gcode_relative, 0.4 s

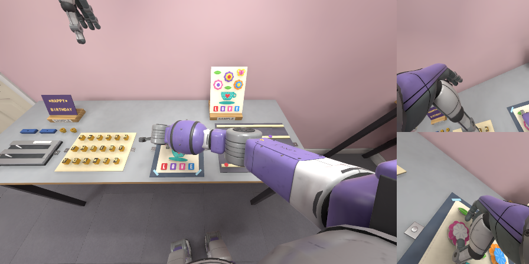R 511 57 13, 0 0 -100, 98 -19 0, 27, tips 16 17 106, 16 76 107, 6 43 73, -10 40 65. L 552 182 492, 0 0 -100, -100 0 0, 96, tips 15 12 123, 21 -106 124, 4 -106 125, -13 -107 122. Base. Head -11 52. Camera 86 -15 596, 61 -12 -78, -20 -98 0

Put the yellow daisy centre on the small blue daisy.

T1 G91 G1 X-9.5 Y-28.0 Z26.1 A0.0 B0.0 C0.0 S19.0
T1 M100 (thumb) 0.5 4.3 0.1
T1 M100 (index) 0.7 -5.3 0.0
T1 M100 (middle) 0.0 -0.1 1.0
T1 M100 (ring) 0.0 0.3 1.0
